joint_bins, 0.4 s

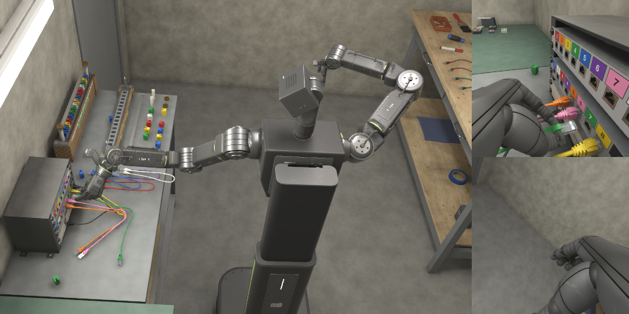R joints 127 44 -112 108 82 -69 65, 545 -159 354, 0 0 -100, 100 0 0, 81, tips 13 -10 103, 18 89 104, 3 90 105, -11 90 102, -24 88 86. L joints 30 27 93 84 -65 -64 96, 52 782 109, -2 66 -75, 100 2 -1, 2, tips 13 -28 104, 13 -48 105, 6 -38 52, -9 -35 48, -18 -35 43. Torso joints 812. Base. Camera -1159 343 1588, 70 -7 -71, -2 -100 8

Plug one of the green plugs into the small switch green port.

128 128 128 128 128 128 128 255 128 128 128 128 128 128 128 128 128 128 128 128 128 128 128 128 128 128 127 128 128 129 0 128 128 128 128 128 128 128 128 128 128 128 128 128 128 128 128 128 128 128
